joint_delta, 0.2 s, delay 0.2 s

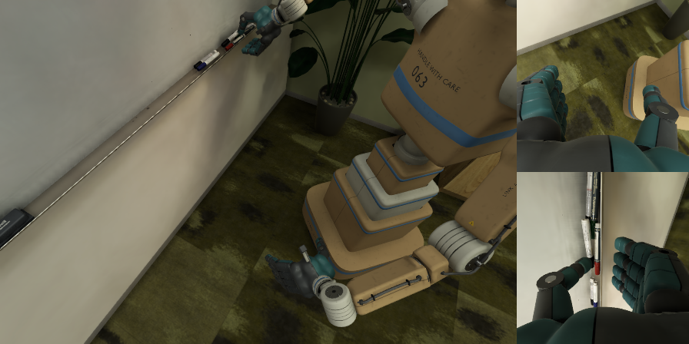R joints -21 97 119 30 -62 -83, 458 -647 894, 51 -56 -65, -46 45 -76, 41, tips 0 -35 180, 43 31 183, 14 31 183, -14 31 183, -43 31 183. L joints 20 21 63 65 -85 6, 505 208 587, 3 -69 -73, -97 -21 16, 156, tips 0 93 180, 43 -90 184, 14 -90 184, -14 -90 184, -43 -90 184. Torso joints 421. Camera 718 432 1478, -16 -55 -82, -96 27 1

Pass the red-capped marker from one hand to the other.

R588419420591482330492t500505499i500497500m500497500r500497500l500497500 Lt500500500i500500500m500500500r500500500l500500500
